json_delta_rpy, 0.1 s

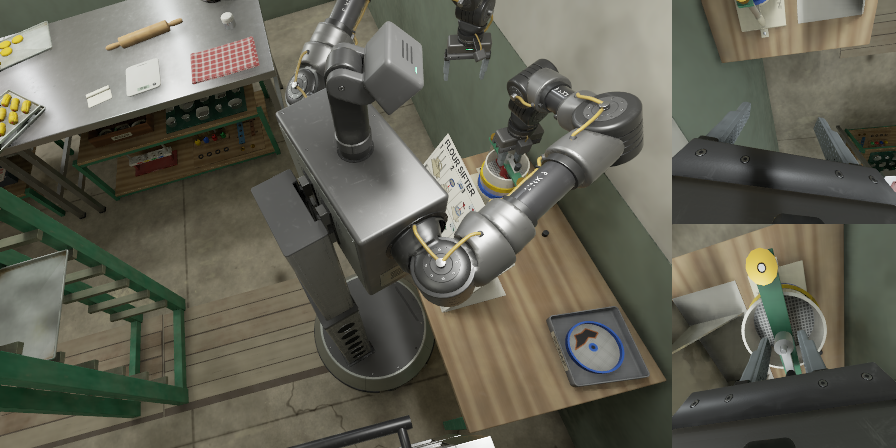R 525 9 204, 0 0 -100, 96 -27 0, 40. L 545 266 312, 0 0 -100, -82 57 0, 89. Base. Camera -109 -432 1154, 10 48 -87, 87 -46 -15

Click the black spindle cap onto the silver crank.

{"right": {"position": {"x": -0.3, "y": 0.4, "z": 6.3}}}
